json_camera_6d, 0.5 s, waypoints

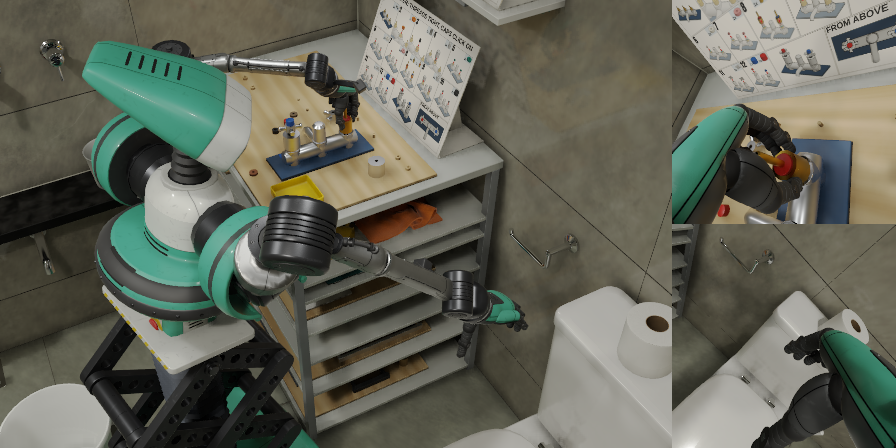R 272 203 1428, 3 74 67, 78 -44 45, 96, tips 15 -12 123, 21 106 124, 4 106 125, -13 107 122, -28 104 102. L 25 -261 1964, 4 75 66, -46 60 -65, 25, tips 15 -25 124, 24 -65 125, 7 -66 125, -10 -40 59, -21 -40 54. Base. Camera 2045, -4 -75 -67
{"right": {"position": [0.272, 0.203, 1.428], "rotation": [-0.631, -0.504, 0.590, 0.775, -0.440, 0.453], "gripper": 0.096, "thumb": [0.015, -0.012, 0.123], "index": [0.021, 0.106, 0.124], "middle": [0.004, 0.106, 0.125], "ring": [-0.013, 0.107, 0.122], "little": [-0.028, 0.104, 0.102]}, "left": {"position": [0.025, -0.261, 1.964], "rotation": [0.885, 0.281, -0.371, -0.464, 0.599, -0.653], "gripper": 0.025, "thumb": [0.015, -0.025, 0.124], "index": [0.024, -0.065, 0.125], "middle": [0.007, -0.066, 0.125], "ring": [-0.010, -0.040, 0.059], "little": [-0.021, -0.040, 0.054]}, "base": [0.000, 0.000, 0.000]}

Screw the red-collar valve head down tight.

{"right": {"position": [0.272, 0.203, 1.428], "rotation": [-0.631, -0.503, 0.591, 0.775, -0.440, 0.453], "gripper": 0.096, "thumb": [0.015, -0.012, 0.123], "index": [0.021, 0.106, 0.124], "middle": [0.004, 0.106, 0.125], "ring": [-0.013, 0.107, 0.122], "little": [-0.028, 0.104, 0.102]}, "left": {"position": [0.025, -0.260, 1.962], "rotation": [0.116, 0.655, -0.746, -0.992, 0.109, -0.058], "gripper": 0.010, "thumb": [0.016, -0.044, 0.119], "index": [0.022, -0.055, 0.122], "middle": [0.005, -0.056, 0.121], "ring": [-0.010, -0.041, 0.057], "little": [-0.021, -0.041, 0.051]}, "base": [0.000, 0.000, 0.000]}
